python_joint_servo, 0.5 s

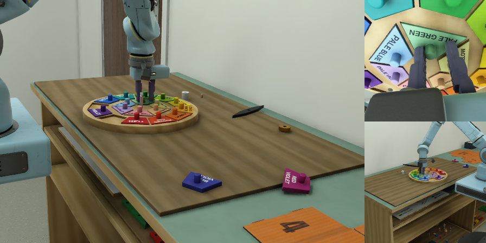R joints -10 45 18 111 -35 32 -47, 504 184 807, 0 0 -100, 100 -8 0, 25. Torso joints 495. Base. Camera 3 -894 1126, 48 82 -31, 87 -50 4
arm.servo_j([-0.169, 0.779, 0.307, 1.942, -0.614, 0.564, -0.822])
arm.gripper.move(0.025)
torso.move(0.495)
base.move(0.000, 0.000, 0.000)

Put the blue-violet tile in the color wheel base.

arm.servo_j([-0.079, 0.634, 0.335, 2.019, -0.550, 0.632, -0.826])
